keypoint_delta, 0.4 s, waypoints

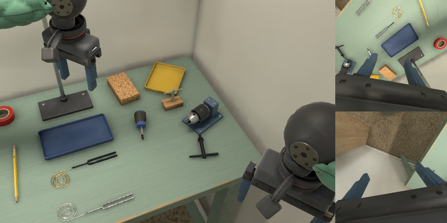R 211 556 277, 0 100 0, -86 0 51, 110. L -175 556 589, 0 100 0, -89 0 45, 64. Camera 798, 4 74 67, 100 -5 0

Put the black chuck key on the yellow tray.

R500500500501501501501500501 L634553496494501483508501522
